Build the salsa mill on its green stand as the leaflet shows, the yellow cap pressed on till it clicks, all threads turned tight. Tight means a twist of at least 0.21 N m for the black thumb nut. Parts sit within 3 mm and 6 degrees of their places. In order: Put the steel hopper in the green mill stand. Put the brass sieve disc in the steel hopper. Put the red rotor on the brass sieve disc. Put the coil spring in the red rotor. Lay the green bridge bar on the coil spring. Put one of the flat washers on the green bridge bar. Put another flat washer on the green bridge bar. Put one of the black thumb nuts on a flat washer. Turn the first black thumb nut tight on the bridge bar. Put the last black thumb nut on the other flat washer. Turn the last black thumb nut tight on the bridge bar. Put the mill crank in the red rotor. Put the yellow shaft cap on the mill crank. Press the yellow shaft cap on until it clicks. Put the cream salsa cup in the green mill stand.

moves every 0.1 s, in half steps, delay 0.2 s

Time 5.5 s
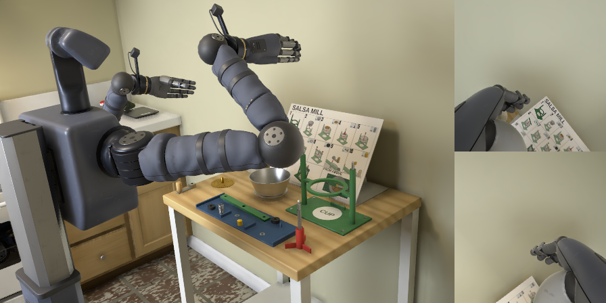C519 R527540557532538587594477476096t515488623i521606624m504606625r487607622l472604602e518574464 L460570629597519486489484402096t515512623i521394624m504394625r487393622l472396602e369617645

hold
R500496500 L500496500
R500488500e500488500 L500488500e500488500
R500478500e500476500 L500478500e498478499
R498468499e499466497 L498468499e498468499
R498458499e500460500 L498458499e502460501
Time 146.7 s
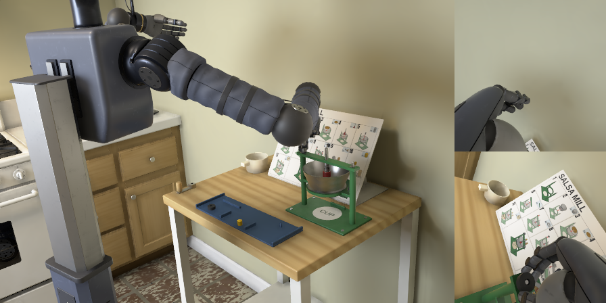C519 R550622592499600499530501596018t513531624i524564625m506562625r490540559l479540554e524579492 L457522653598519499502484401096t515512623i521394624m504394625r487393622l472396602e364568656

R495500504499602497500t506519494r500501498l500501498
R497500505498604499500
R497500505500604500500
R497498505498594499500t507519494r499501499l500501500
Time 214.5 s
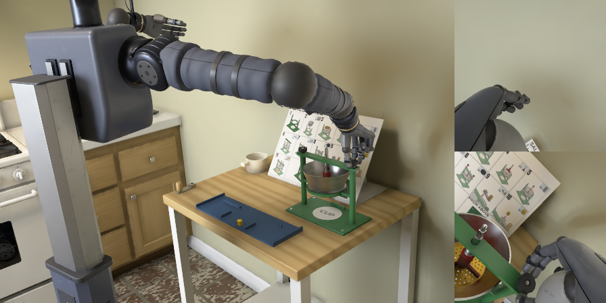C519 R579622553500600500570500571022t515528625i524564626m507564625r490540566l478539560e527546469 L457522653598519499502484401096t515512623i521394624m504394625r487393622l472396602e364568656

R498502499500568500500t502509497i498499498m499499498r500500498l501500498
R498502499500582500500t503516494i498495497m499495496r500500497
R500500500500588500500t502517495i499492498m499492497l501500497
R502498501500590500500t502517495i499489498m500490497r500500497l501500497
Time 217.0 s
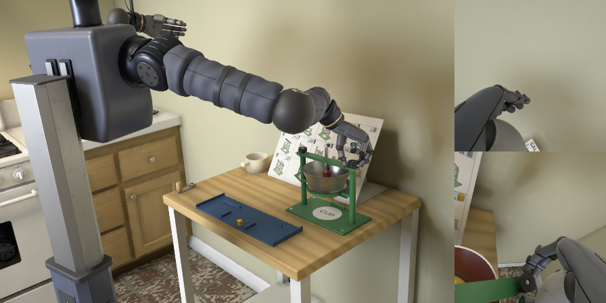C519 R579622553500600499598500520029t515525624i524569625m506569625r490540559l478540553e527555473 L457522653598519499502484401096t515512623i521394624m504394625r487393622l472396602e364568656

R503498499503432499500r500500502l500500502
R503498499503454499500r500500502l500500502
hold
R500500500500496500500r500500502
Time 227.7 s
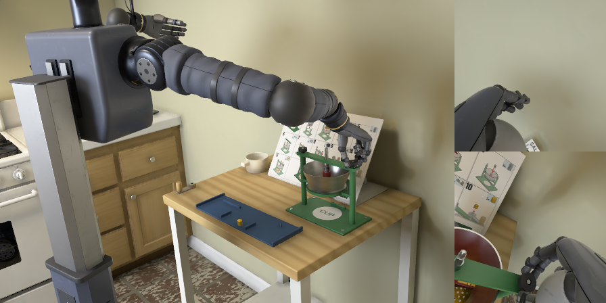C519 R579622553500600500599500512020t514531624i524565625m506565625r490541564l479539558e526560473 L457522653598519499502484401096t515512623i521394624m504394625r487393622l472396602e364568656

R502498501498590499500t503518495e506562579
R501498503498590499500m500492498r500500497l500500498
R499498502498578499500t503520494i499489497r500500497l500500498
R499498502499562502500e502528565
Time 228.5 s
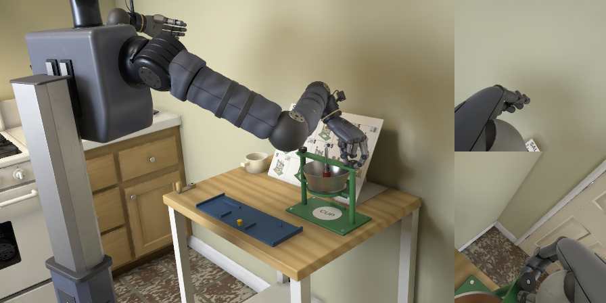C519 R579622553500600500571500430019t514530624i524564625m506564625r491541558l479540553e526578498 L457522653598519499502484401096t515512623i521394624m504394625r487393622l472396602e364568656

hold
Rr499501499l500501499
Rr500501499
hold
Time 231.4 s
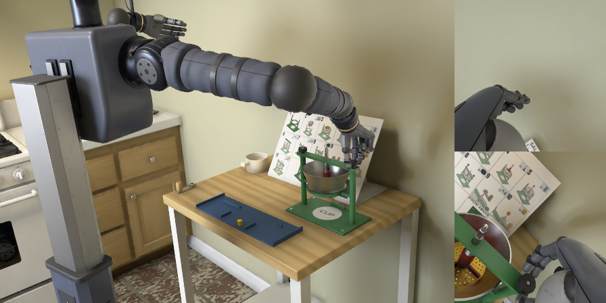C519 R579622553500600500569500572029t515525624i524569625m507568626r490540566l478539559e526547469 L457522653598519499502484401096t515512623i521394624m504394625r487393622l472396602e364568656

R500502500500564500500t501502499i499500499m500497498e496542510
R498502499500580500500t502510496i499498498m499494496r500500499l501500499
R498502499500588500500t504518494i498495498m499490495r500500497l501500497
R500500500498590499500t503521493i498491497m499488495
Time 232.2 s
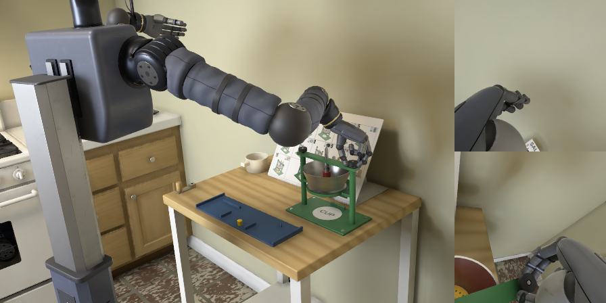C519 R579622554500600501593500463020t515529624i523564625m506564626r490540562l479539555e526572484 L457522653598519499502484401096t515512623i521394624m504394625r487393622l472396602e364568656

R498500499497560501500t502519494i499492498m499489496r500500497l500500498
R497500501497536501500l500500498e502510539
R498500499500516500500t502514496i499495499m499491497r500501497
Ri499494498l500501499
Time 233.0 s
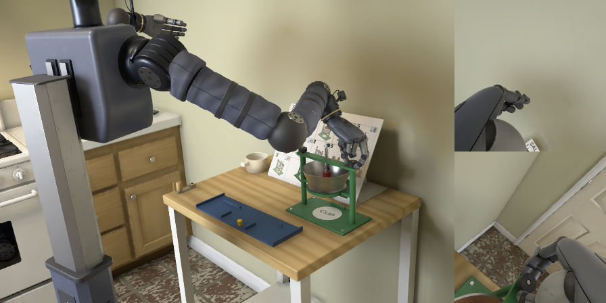C519 R579622554500600500571500430020t515529624i524564625m506564626r490541557l479541552e526579498 L457522653598519499502484401096t515512623i521394624m504394625r487393622l472396602e364568656

R498500499500464500500t500498500i500502500m500502500
R499500497500432500500t500497500i500503500m500503500
R501500498500416500500t500496500i500503500m500504500
R501500498500412500500t500496500i500503500m500505500r500500502l501500502
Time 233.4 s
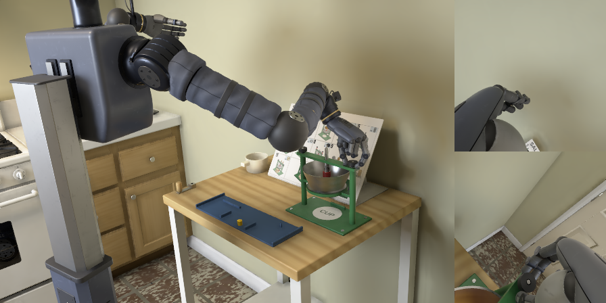C519 R579622553500600500588500453025t515527625i524567626m506566626r490541558l478540552e526575490 L457522653598519499502484401096t515512623i521394624m504394625r487393622l472396602e364568656

R500500500502410501500t499496500m500503500r500499504l501499503
R500498500502408501500t499498500m500501499l500499505e503410431
R500498500502410501500t499500500r500498503
R500498500502410501500t500501500r500500502l500500503
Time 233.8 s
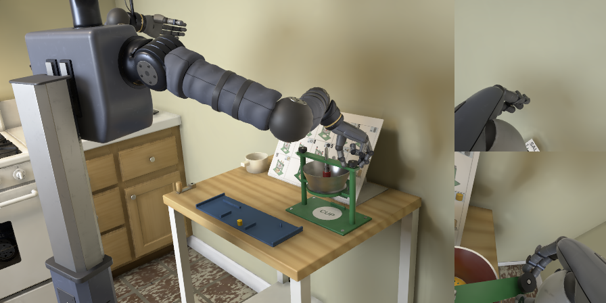C519 R579623553500600499598501518032t515523625i524570626m506570626r491540561l479539556e526560474 L457522653598519499502484401096t515512623i521394624m504394625r487393622l472396602e364568656

R502498501503422499500r500500502
R506496499503438499500l501500502
R504498498503462499500r500500502l500500501
hold
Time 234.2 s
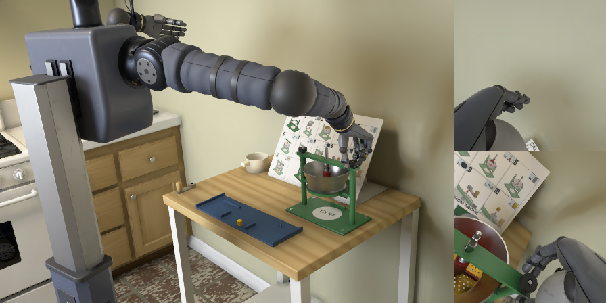C519 R579622553500600499572501569031t515524625i524570626m506570625r491540564l479539559e526548469 L457522653598519499502484401096t515512623i521394624m504394625r487393622l472396602e364568656

R500500500500498500500
Rr499501501
Rt500502500i500498500m500499500
R500500500500504500500t500511500i500489500m500490500
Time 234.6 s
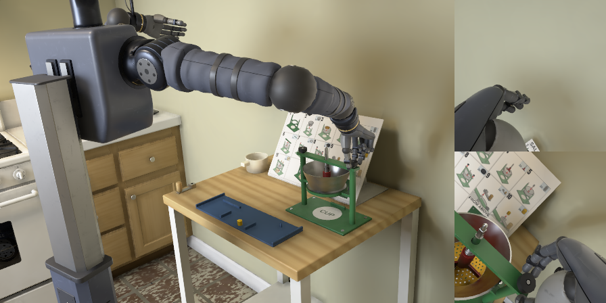C519 R579622553500600500568500574031t515524625i524570626m506570625r490540565l478539559e526548469 L457522653598519499502484401096t515512623i521394624m504394625r487393622l472396602e364568656

R500500500500510500500t500512500i500488500m500488500
R497500501500532500500t500504500i500498500m500497500
R497502501499562502500t501508497i499498498m500501498r500500499
R498502499500580500500t503515494i498495497m500496496r500500497l501501498e496560518
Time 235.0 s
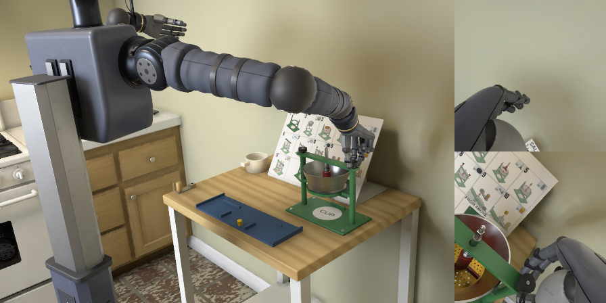C519 R579622553500600500576500565021t514528626i525564627m506564627r490540566l478539559e526548469 L457522653598519499502484401096t515512623i521394624m504394625r487393622l472396602e364568656

R500500500499586497500t503519493i498491497m500492496
R500498500498590499500i498491497r500500497l501501497
R500498500500590500500i498489497m499490497r500500497
R502498501500590500500l500500498
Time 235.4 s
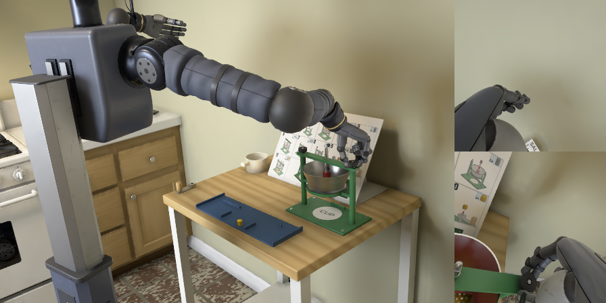C519 R579622553500600500600500499020t515531624i524564625m507566625r490540563l479540557e525564476 L457522653598519499502484401096t515512623i521394624m504394625r487393622l472396602e364568656

R500498500498590499500t503518494r500500497l500500498e503560586
R498498499497580501500t503519494i499491497m500492497l500500498
R498498499497564501500
R498498499499542502500r500501497l500501498
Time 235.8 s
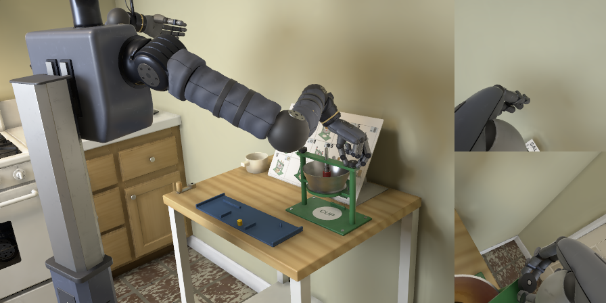C519 R579622554500600500584500446019t515530624i524563625m506565625r490540560l479540554e525577492 L457522653598519499503484401096t515512623i521394624m504394625r487393622l472396602e364568656

R498498499500518500500
hold
Rr500501499l500501498
hold
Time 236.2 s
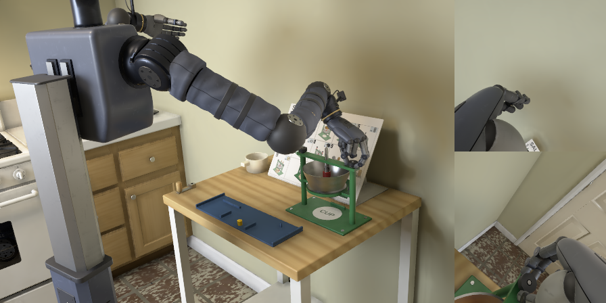C519 R579622554500600500572500431019t515530624i524563625m506565625r490541557l478541552e525580498 L457522653598519499502484401096t515512623i521394624m504394625r487393622l472396602e364568656

Rt502512497i499494498m500495498l500500499
R498498499500494500500t500502500i500499500m500499500l500499501
R498498499500476500500t500499500i500501500m500501500r500499500
R499498497500442500500t500497500i500502500m500502500
R499500497500416500500t499497500i500503500m500504500
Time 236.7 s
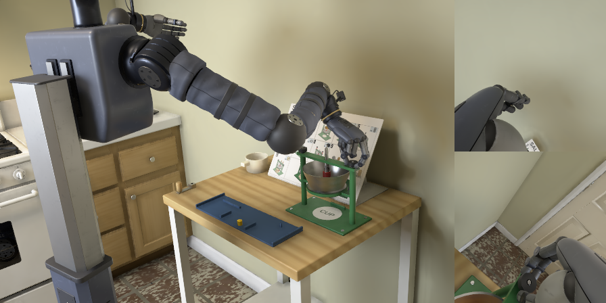C519 R579622554500600500575500434021t515529624i524564625m506566625r490542557l478541552e525579496 L457522653598519499502484401096t515512623i521394624m504394625r487393622l472396602e364568656

R499500497500408500500t499497500i500504500e502436409
R499500497500406500500m500502500
R500500500502406501500r500500502l501500501
R499498502502406501500t500499500r500500504
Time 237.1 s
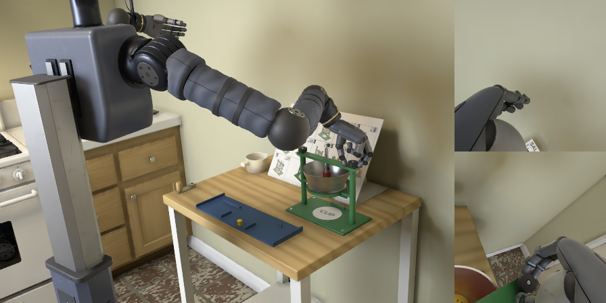C519 R579622553500600499599500489028t515525624i524568625m506569625r490541557l478540552e526567478 L457522653598519499502484401096t515512623i521394624m504394625r487393622l472396602e364568656

R499498502502406501500r500499503l501499505
R500500500502412501500i499501500r500499506
R503500499502430501500m500501500l500499503
R503498499503452499500r500500504l500500502
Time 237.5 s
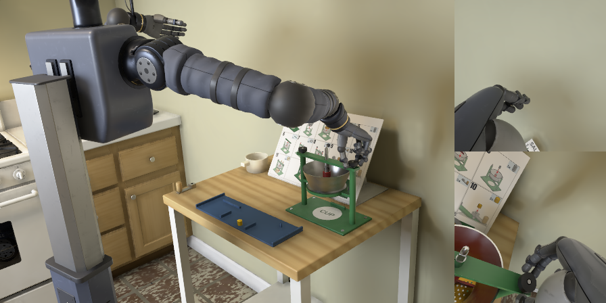C519 R579623553500600499579501562030t515524624i524569625m506569625r490540561l479540556e526551469 L457522653598519499502484401096t515512623i521394624m504394625r487393622l472396602e364568656

R503498499503476499500l500500502
Rr500501502
hold
Rl501500501
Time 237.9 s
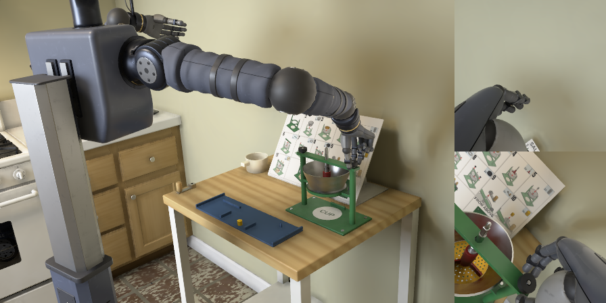C519 R579622553500600500563500578031t515524624i523570625m506570625r490540565l478539558e526548469 L457522653598519499502484401096t515512623i521394624m504394625r487393622l472396602e364568656

R500500500500502500500t500507500i500493500m500494500
R500500500500508500500t500512500i500488500m500488500
R499500502500522500500i500488500m500488500
R497500501497546501500t501503499i500500499m500501499r500500499
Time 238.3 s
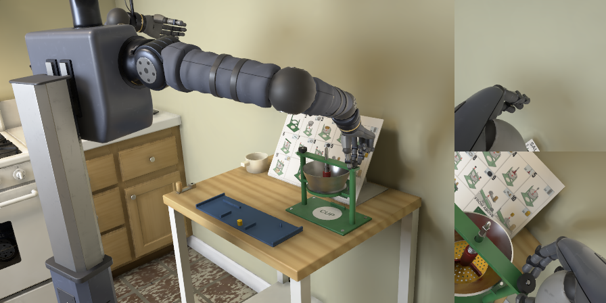C519 R579622553500600500567500575021t514528625i524564626m506564626r490541566l479539559e526548469 L457522653598519499502484401096t515512623i521394624m504394625r487393622l472396602e364568656

R497502498497566501500t502512496i499498498m500499497r500500497l500500498
R498502499500578500500t504518493i498494496m500494495
R500500500501584498500t504518494i498492497m500492496r500500497l500500497
R502500501501588498500t503519494i498489497m499489496r500500497
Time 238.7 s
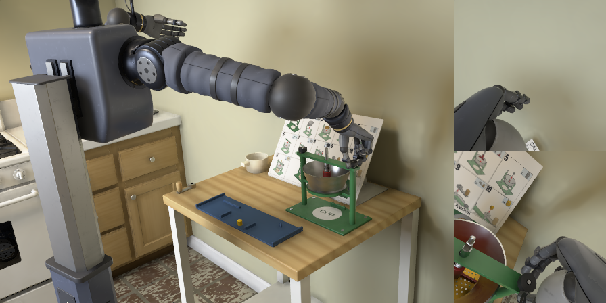C519 R579622553499600500591501541020t514531624i524565625m506566625r490541564l479539558e526555471 L457522653598519499502484401096t515512623i521394624m504394625r487393622l472396602e364568656

R502498501500588500500l501501498
R500498500498588499500r500500497l501501498
R500500500498586499500m500491497r500500497l500501498e503556582
R500500500497572501500
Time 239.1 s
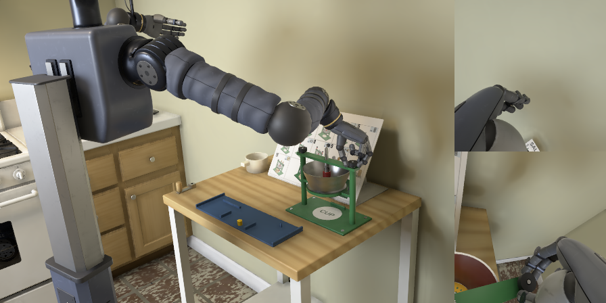C519 R579622553500600501595500468019t514530624i524564625m505564625r490541561l479540555e525572483 L457522653598519499503484401096t515512623i521394624m504394625r487393622l472396602e364568656

R500500500497556501500r500501497l500500498
R498500499500534500500t504514496i499493498m500494498
Rm500493498l500501498
Rr499501498l500501498
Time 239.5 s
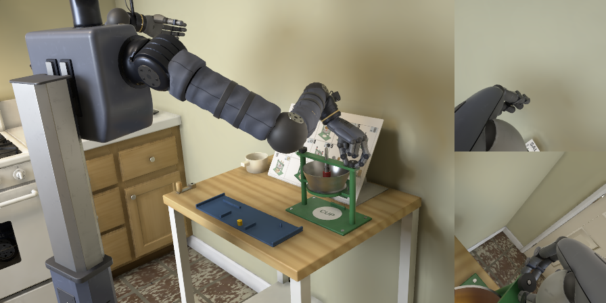C519 R579622554500600500578500437019t513530624i524564625m506565625r491541558l479540553e525578495 L457522653598519499502484401096t515512623i521394624m504394625r487393622l472396602e364568656

Rt505517495i498492498m500492497
Rt504519494i498490497m500491496r499501499
Rr500501499
Rt503516495i498492497m500493497r500501500
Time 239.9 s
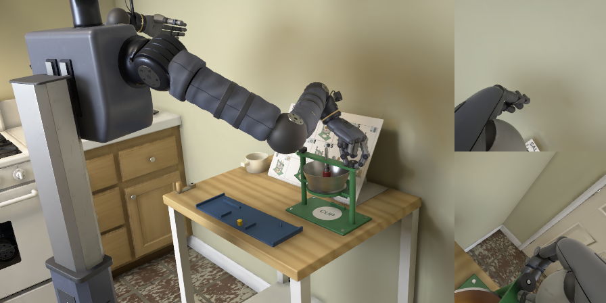C519 R579622554500600500578500437019t514530624i524564625m506565625r490542556l478541551e525579496 L457522653598519499502484401096t515512623i521394624m504394625r487393622l472396602e364568656

R500500500500494500500t501506498i499497499m500497499
R500500500500486500500t500499500i500501500m500501500r500499500
R500500500500460500500t500498500i500502500m500502500
R500500500500434500500t500497500i500503500m500503500
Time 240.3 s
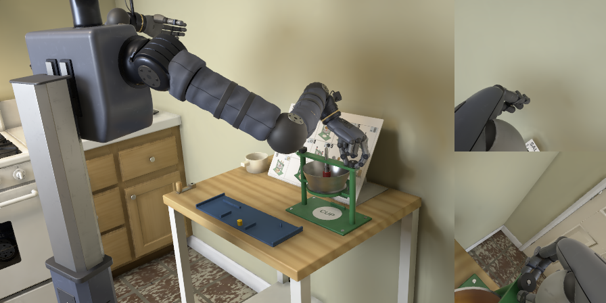C519 R579622554500600500583500444022t515529624i524565625m506566625r490542556l478541551e525578494 L457522653598519499502484401096t515512623i521394624m504394625r487393622l472396602e364568656

R499500497500420500500t499496500i500504500m500504500e503444422
R500500496500416500500m500503500
R499500497500416500500t499497500
R500498500502418501500r500499504l500499503
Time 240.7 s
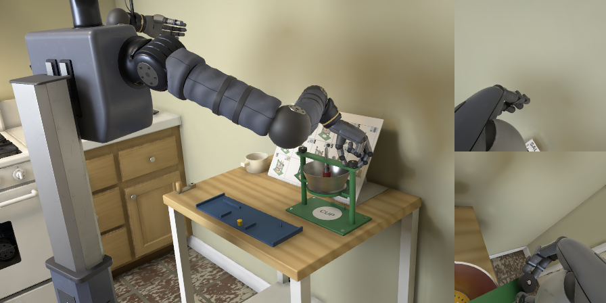C519 R579623553500600499600500493029t515525624i524569625m506569625r490542556l478541551e526567479 L457522653598519499502484401096t515512623i521394624m504394625r487393622l472396602e364569656

R501498503502416501500
R502498501502418501500r500499507l501498506
R500498500503430499500t501500500l501499504
R503498499503444499500r500499503l500500503
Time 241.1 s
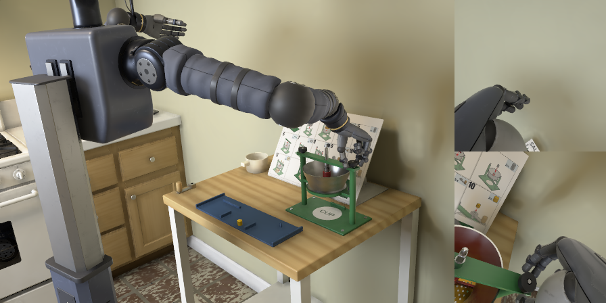C519 R579623553500600499582501558031t514524624i524570625m506570625r490540561l479540556e526553470 L457522653598519499502484401096t515512623i521394624m504394625r487393622l472396602e364568656

R503498499501466498500r500500502l500500502
Rr500500502
R500500500l500500502
Rr500500502l500500501
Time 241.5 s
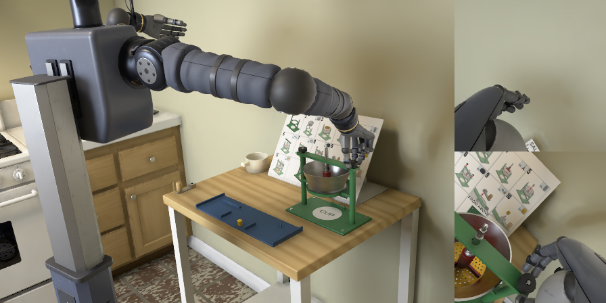C519 R579622553501600500568500573031t515524624i524570625m506570625r490540565l479539558e526548469 L457522653598519499502484401096t515512623i521394624m504394625r487393622l472396602e364568656

Rt500503500i499496500m500497500l500500501
R500500500500506500500t500511500i499488500m500489500
R500500500500514500500t500511500m501488500
R498500499499540502500t500501500i500500499m500501500
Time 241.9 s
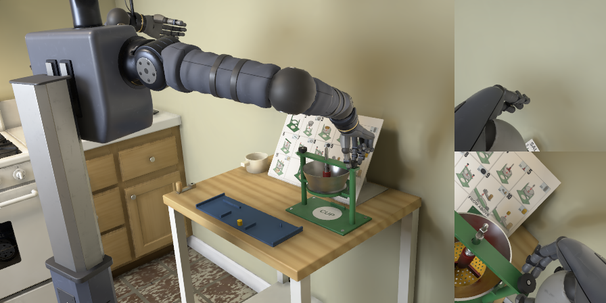C519 R579622553501600500569500572024t515527624i524566626m506566625r490540566l478539559e526549469 L457522653598519499502484401096t515512623i521394624m504394625r487393622l472396602e364568656

R497502498499568502500t501507497i499498498m500501498r500500498l501500499
R498502499500582500500t503514495i498494497m499496496r500500497l501500497
R500498500501586498500t503517494i498490497m500492496
R500498500500588500500t504515495m500490496r500500497
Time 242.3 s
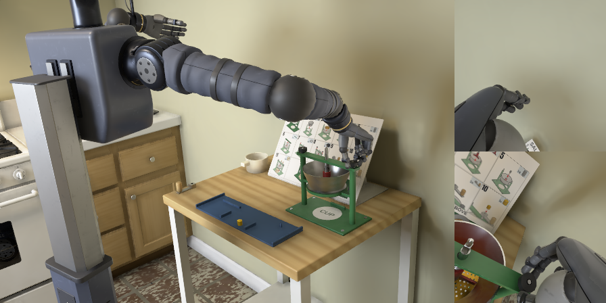C519 R579623553499600500593501536022t514530624i524565625m506567625r490540565l479539558e526556471 L457522653598519499502484401096t515512623i521394624m504394625r487393622l472396602e364568656

R500498500498586499500t505517495i499490497m499486495r500500497l500500498
R498498499498586499500i499492498l500500498
R497498501500584500500t507519495r500500497l501501498
R499498502499572502500i498492498m500493498r500500497l501501498
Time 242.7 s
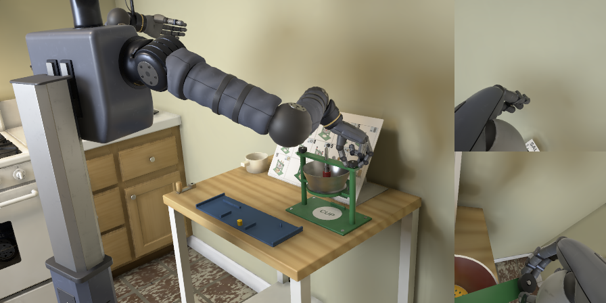C519 R579623553500600501596500472019t511530624i524563625m506563624r490540561l479540555e525573484 L457522653598519499502484401096t515512623i521394624m504394625r487393622l472396602e364568656

R497498501497558501500t512518494i498491497m500493497l500501498
R497498501497534501500
Rt511518494m500492496r500501498l500500498
R498498499500502500500
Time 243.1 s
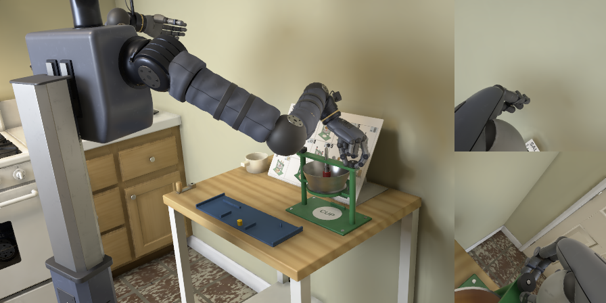C519 R579622554500600500576500435019t510531623i524564625m506565625r490540558l479541553e525580497 L457522653598519499502484401096t515512623i521394624m504394625r487393622l472396602e365568656

hold
Rt510514496i498492498m499493497l500501499
R500498500500496500500t504505499i499497499m500497499l500501500
R500498500500486500500t500499500i500501500m500501500l500500501
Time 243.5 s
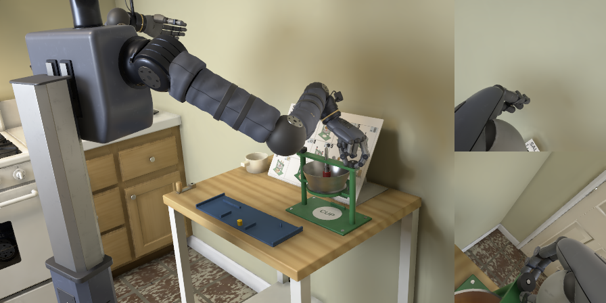C519 R579622553500600500576500435019t511530623i525564625m507565625r491541557l479541551e525580497 L457522653598519499502484401096t515512623i521394624m504394625r487393622l472396602e364568656

R500500500502458501500t500498500i500502500m500502500r500500501
R501500498502426501500t500497500i500503500m500503500e502454424
R499500497500408500500t500497500i500503500m500504500
R499500497500404500500i500503500m500502500
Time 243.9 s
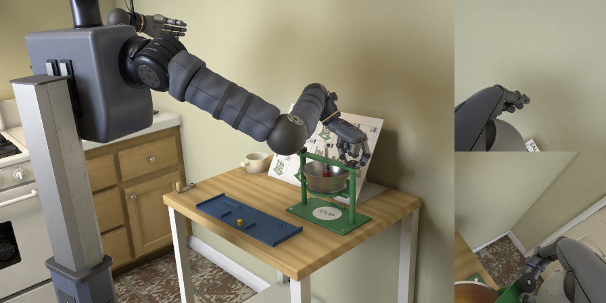C519 R579622553500600500596500471025t511527624i525566625m506567625r491541558l478541552e525575487 L457522653598519499502484401096t515512623i521394624m504394625r487393622l472396602e364568656

R500500500500404500500t501498500r500500501l500499501
R500498500502406501500t503498500r500498503l500499504
R500498500502422501500i499501500m500501500r500499506
R502498501502442501500t503499501
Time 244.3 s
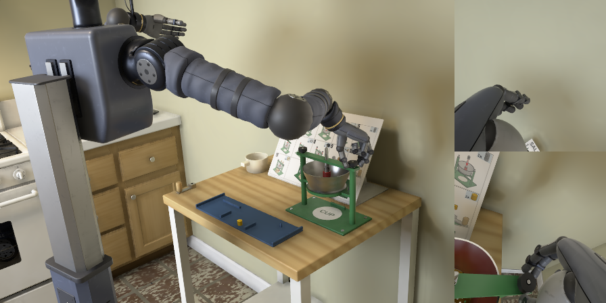C519 R579623553500600499594500533029t512525624i525569625m506569625r491540559l478540554e525558472 L457522653598519499502484401096t515512623i521394624m504394625r487393622l472396602e364568656

R502500501500466500500m500501501l500500502
R501500498r499501503
Rl500500502
hold
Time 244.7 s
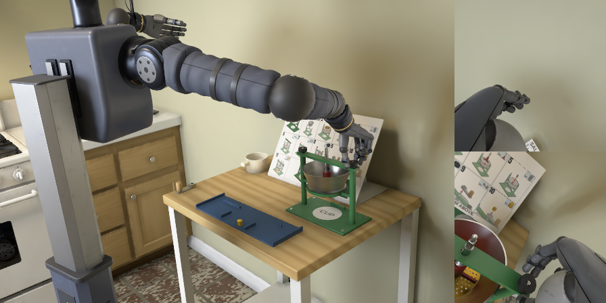C519 R579622553500600499581500558031t514524624i524569625m507570626r490540565l478540557e526552469 L457522653598519499502484401096t515512623i521394624m504394625r487393622l472396602e364568656

Rt501504500i500497500m500496500r500500501l501499502
R500500500500506500500t501512500i500489500m500488500
R500500500500516500500i500488500m500488500
R499500502500548500500t500503499i500499500m500499499r500500499
R497502501500584500500t501511496i499498498m499498497r500500497l500501498
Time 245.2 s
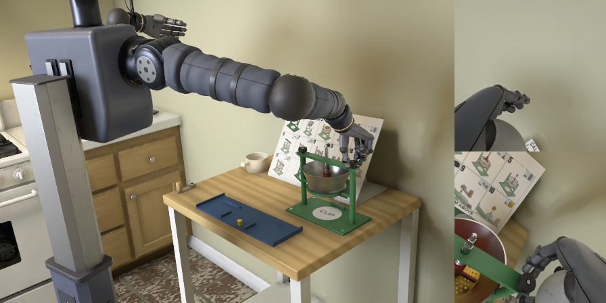C519 R579622553500600500583500555021t515529625i524565626m507564626r490540566l479539559e525553469 L457522653598519499502484401096t515512623i521394624m504394625r487393622l472396602e364568656

R497502501500602500500t504518493i498495497m499494495l501500497e499588558
R497500501500604500500t506518494i498493497m499489495r500500497
R498498503498588499500t509519494i498491497m499484493r500500497l501500497
R500498504498564499500t511518495i498489497m500490496r500500497
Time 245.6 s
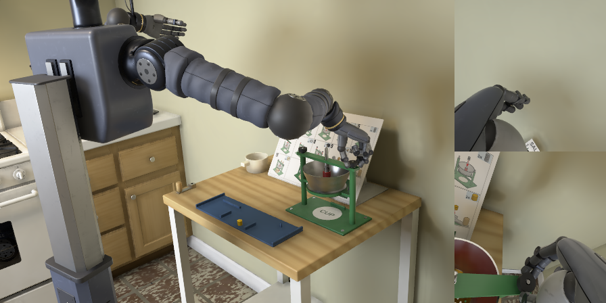C519 R579623553500600500599500487019t509532623i524566625m506565625r490540563l479539557e525569480 L457522653598519499502484401096t515512623i521394624m504394625r487393622l472396602e364568656

R501496506500534500500i498488497m500495499r500500497l500500498
R500496504500512500500t514518495r500500497l500500498
Rt515518494l500500498
hold
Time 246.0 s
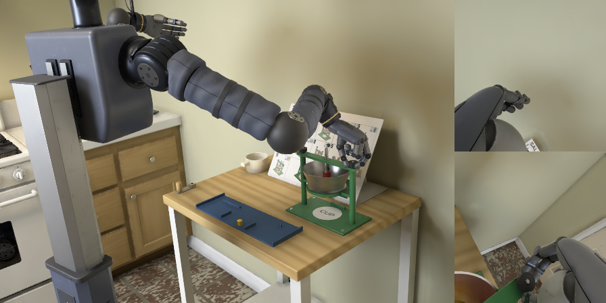C519 R579623553500600500591500459017t507532623i525565626m506562624r490540560l479539554e525576488 L457522653598519499502484401096t515512623i521394624m504394625r487393622l472396602e364568656

Rt512515496i497490497m500494498r500501498l500501499
R501498503500496500500t505506499i499496499m500498499r500501500l501500500
R501498503500488500500t498500500i500501500m500501500r500500501l500500501
R502498504500458500500t499498500i500502500m500502500
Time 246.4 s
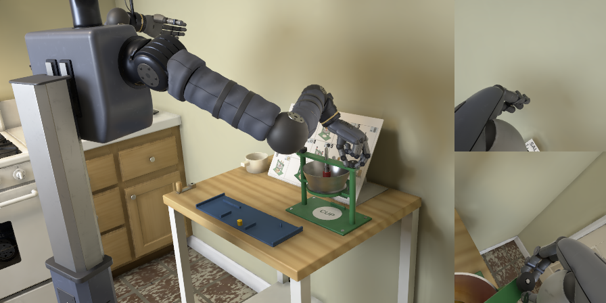C519 R579623553500600500591500459017t509532623i525566626m506562625r490540558l479540553e525576488 L457522653598519499502484401096t515512623i521394624m504394625r487393622l472396602e364568656

R502500504500424500500t499497500i500504500m500503500
R500500500500406500500t500497500i500504500m500504500
R501498498502404501500t504495500m500505500r500500502l500500502e505406435
R500498500502406501500t506496500i499501499m500504500l501499503
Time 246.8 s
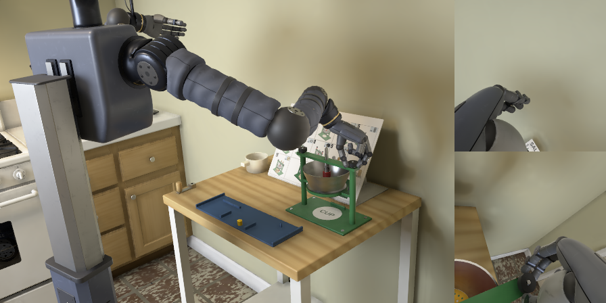C519 R579623553500600500600500499024t507528624i525568626m506566625r490540559l478540554e525565476 L457522653598519499502484401096t515512623i521394624m504394625r487393622l472396602e364568656

R500500500500410500500t506497501i499500500
R500500500500422500500t504499501r500500502l501499503
R503498499502440501500r500500502l500500502
R503498499502466501500r500500502
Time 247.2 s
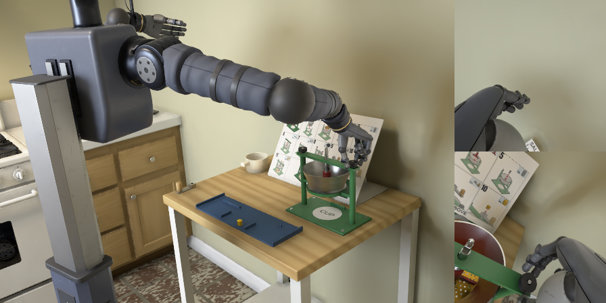C519 R579623553500600499574501568031t513524624i524570626m506570625r490540562l479539557e526550469 L457522653598519499502484401096t515512623i521394624m504394625r487393622l472396602e364568656

Rt501500500r500500502l500500501
R501500498500498500500l500500501
Rr500500502
Rl500501501
